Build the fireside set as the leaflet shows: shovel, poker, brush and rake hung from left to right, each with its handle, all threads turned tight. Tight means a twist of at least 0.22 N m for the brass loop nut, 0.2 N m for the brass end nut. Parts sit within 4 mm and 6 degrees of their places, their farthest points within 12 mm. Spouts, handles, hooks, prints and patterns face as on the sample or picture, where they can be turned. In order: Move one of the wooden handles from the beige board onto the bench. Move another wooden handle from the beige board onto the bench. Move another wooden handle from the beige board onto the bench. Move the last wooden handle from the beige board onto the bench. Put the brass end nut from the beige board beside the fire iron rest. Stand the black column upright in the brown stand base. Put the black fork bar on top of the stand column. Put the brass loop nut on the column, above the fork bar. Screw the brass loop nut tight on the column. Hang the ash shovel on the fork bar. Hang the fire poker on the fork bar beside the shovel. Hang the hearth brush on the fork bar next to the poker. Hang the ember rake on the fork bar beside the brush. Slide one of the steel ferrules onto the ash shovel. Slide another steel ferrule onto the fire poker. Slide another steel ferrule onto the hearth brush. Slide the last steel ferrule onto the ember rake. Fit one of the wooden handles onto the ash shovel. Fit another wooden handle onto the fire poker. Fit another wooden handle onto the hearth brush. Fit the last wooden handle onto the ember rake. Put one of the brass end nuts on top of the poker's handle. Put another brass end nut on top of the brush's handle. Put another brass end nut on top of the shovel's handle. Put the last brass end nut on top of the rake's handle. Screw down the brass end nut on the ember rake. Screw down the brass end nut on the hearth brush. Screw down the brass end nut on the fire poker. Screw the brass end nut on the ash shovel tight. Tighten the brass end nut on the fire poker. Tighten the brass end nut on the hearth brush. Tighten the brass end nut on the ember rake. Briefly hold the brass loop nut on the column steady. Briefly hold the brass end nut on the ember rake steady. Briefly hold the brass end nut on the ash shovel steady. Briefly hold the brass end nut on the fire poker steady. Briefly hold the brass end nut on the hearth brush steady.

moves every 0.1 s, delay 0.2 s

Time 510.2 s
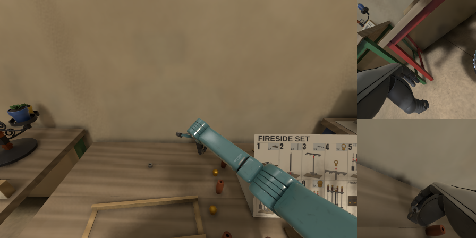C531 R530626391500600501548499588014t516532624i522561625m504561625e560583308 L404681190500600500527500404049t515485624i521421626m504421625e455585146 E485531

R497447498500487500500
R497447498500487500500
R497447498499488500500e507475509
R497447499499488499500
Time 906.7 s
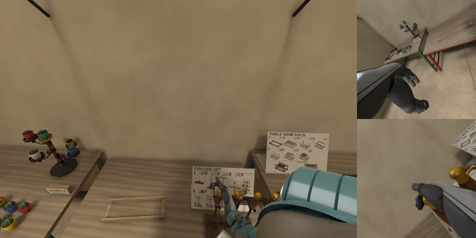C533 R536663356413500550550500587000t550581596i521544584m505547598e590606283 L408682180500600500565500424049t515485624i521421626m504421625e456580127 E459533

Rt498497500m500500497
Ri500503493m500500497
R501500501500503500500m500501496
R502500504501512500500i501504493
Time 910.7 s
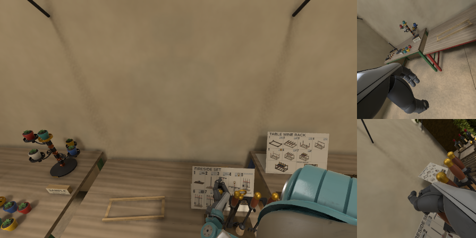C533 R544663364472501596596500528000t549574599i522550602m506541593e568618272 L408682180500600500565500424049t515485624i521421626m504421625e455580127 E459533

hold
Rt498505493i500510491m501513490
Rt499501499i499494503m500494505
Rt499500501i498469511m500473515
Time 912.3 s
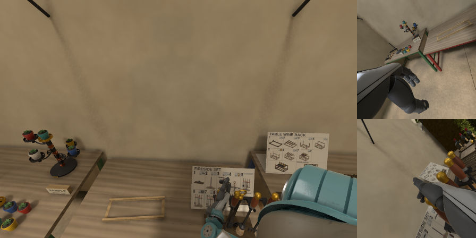C533 R544662364471500596596500529000t565594581i523580605m505585611e568618273 L408682180500600500565500424049t515485624i521421626m504421625e456580127 E459533

R498482495
R499469496t500501499
R501461498500498500500
R506469496501492500500
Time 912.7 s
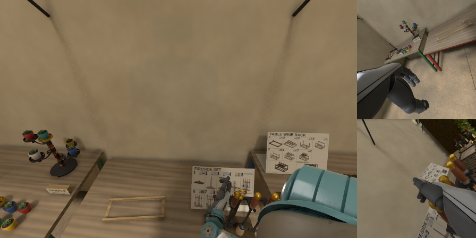C533 R543657363471500596596501529000t565594581i523580605m505585611e570618270 L408682180500600500565500424049t515485624i521421626m504421625e456580127 E459533

R510482493501485500500
R512493492500481500500
R512498492500480500500e540474509
R512500492501481500500e536474514
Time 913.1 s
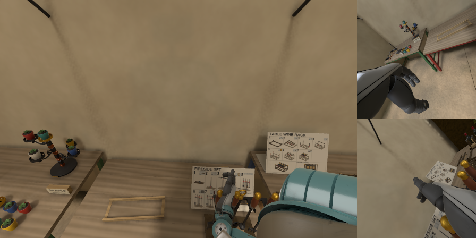C533 R545646360457500590590500543000t565595580i523580605m505585611e582612266 L408682180500600500565500424049t515485624i521421626m504421625e456580127 E459533

R512500492500481500500e531474516
R511501492500481500500
R512501493500480500500
R512501493500480500500
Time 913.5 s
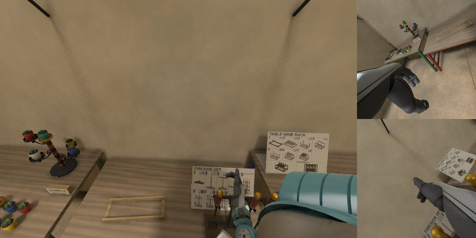C533 R549646356434500575575500566000t565595580i523580605m505585611e598601270 L408682180500600500565500424049t515485624i521421626m504421625e456580127 E459533

R511503493500482500500
R507513495500487500500
R504524497500492500500
R502530499
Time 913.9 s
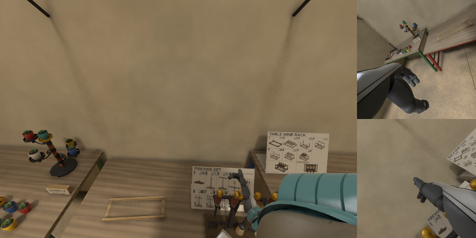C533 R553647352416501554554500584000t565595580i523580605m505585611e606591279 L408682180500600500565500424049t515485624i521421626m504421625e455580127 E459533

R500530501500499500500
R498524503
R498517505
R499509504
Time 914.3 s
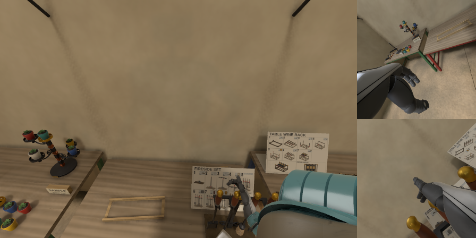C533 R554659352413500549549500587000t565595580i523580605m505585611e600598282 L408682180500600500565500424049t515485624i521421626m504421625e456580127 E459533

hold
hold
hold
R500500500i500503502
Rt498503498i501517507m500509505
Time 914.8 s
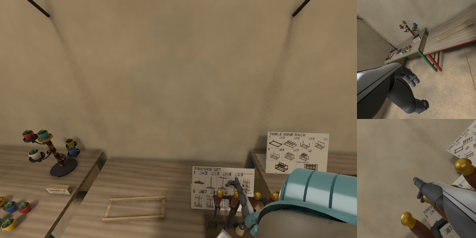C533 R553663353413500550550500587000t565595580i523580605m505585611e596602283 L408682180500600500565500424049t515485624i521421626m504421625e456580127 E459533

Rt495505497i502537508m500532509
Rt497505496i503549496m500550503
Rt493506496i502542485m500551489
Rt497503498i501522487m500532485
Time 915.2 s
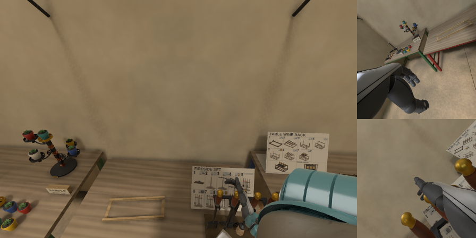C533 R553663353413500550550500587000t562598578i525609614m504607620e596602283 L408682180500600500565500424049t515485624i521421626m504421625e456580127 E459533

Rt495503499i501510491m500514489
Rt500500501i500496503m500503497
Rt502493507i498461519m500475516
Rt499483516i495415506m500420514
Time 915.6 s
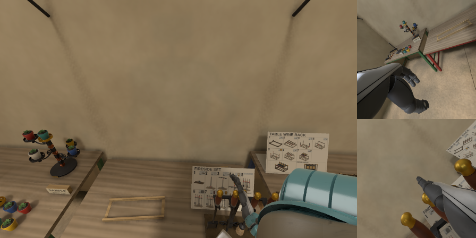C533 R553663353413501550550500587028t558603575i527641599m504649606e596602283 L408682180500600500565500424049t515485624i521421626m504421625e456580127 E459533

Rt490474521i495411463m501397473
Rt475472519i497445449m501424445
Rt479482510i499485464m501471451
Rt487488504m500496479
